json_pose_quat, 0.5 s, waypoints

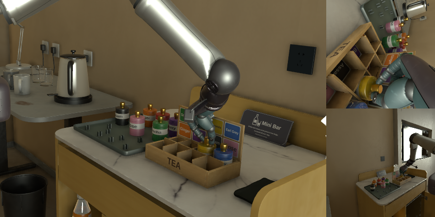R 597 -224 85, 50 -2 -87, -1 100 -3, 7, tips 16 30 125, 16 59 126, 7 44 67, -10 40 60, -20 38 54. Base. Camera -142 -871 417, 65 72 -25, 75 -66 5
{"arm": {"position": [0.597, -0.224, 0.085], "rotation": [0.259, -0.008, 0.966, -0.012], "gripper": 0.007, "thumb": [0.016, 0.030, 0.125], "index": [0.016, 0.059, 0.126], "middle": [0.007, 0.044, 0.067], "ring": [-0.010, 0.040, 0.060], "little": [-0.020, 0.038, 0.054]}, "base": [0.000, 0.000, 0.000]}

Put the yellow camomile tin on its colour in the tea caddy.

{"arm": {"position": [0.594, -0.215, 0.102], "rotation": [0.258, -0.007, 0.966, -0.012], "gripper": 0.020, "thumb": [0.015, 0.019, 0.125], "index": [0.015, 0.073, 0.126], "middle": [0.007, 0.044, 0.069], "ring": [-0.010, 0.040, 0.062], "little": [-0.020, 0.039, 0.055]}}
